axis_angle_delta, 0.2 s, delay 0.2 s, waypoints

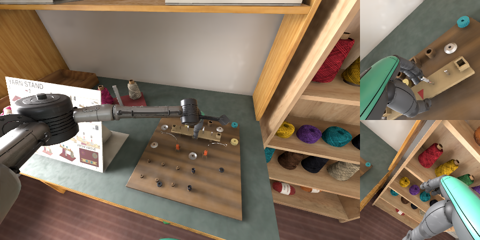R 352 -371 435, 0 1 -100, 100 0 0, 96, tips 15 -12 123, 21 106 124, 4 106 125, -13 107 122, -28 104 102. L 537 42 45, 0 0 -100, -100 6 0, 35, tips 15 -20 125, 23 -70 125, 6 -70 125, -9 -40 61, -21 -40 55. Base. Head 12 39. Camera 126 18 509, 70 17 -70, 21 -98 -2

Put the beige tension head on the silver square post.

right position: 0.0 0.1 -0.1; rotation: -0.99 -0.05 0.13 0.3; thumb: 0.0 0.0 0.0; index: 0.0 0.0 0.0; ring: 0.0 0.0 0.0
left position: 0.0 0.0 0.6; rotation: 0.58 0.11 0.81 0.8; gripper: 2.1; thumb: 0.1 -1.6 -0.3; index: -0.1 0.8 -0.2; middle: 0.0 0.8 -0.2; ring: 0.0 -0.1 -0.4; little: 0.0 -0.1 -0.3
base: 0.0 0.0 0.0
head: 0.1 0.0
